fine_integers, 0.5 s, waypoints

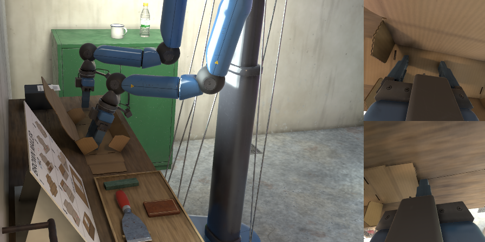R 398 -353 28, 7 -1 -100, -16 -99 0, 0. L 477 -9 19, 38 -6 -92, -15 -99 0, 80. Base. Camera 943 1462 708, -45 -81 -37, -88 47 6
39823,-35272,2767,31233,-2500,1167,0,47732,-890,1898,30451,-2231,6051,7976,0,0,0

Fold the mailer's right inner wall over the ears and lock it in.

40107,-35315,897,31258,-2504,540,0,47757,-893,610,30402,-2325,5973,7988,-18,-21,-6
